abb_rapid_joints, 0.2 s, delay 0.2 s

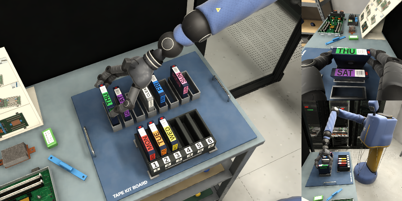R joints 110 -6 -124 79 -2 6 -154, 839 494 135, 20 81 -55, 97 -23 0, 95, tips 0 -61 177, 15 57 178, -15 57 178. Torso joints 599. Base. Camera 322 666 900, 46 -30 -84, -60 -80 -4
MoveAbsJ [109.6,-5.8,-124.0,79.4,-1.7,5.7,-153.8], vmax, fine, tool0;
g_MoveTo 95.4;
Set_thumb [0.0,-60.8,176.7];
Set_index [15.2,57.1,178.3];
Set_middle [-15.2,57.1,178.2];
Set_torso [599.2];
Set_base [0.0,0.0,0.0];

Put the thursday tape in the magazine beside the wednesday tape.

MoveAbsJ [116.4,-3.3,-120.8,85.9,-4.5,5.2,-149.8], vmax, fine, tool0;
g_MoveTo 80.6;
Set_thumb [0.0,-27.9,172.4];
Set_index [15.2,29.9,175.3];
Set_middle [-15.2,28.8,175.2];
Set_torso [601.6];
Set_base [0.0,-0.1,0.0];
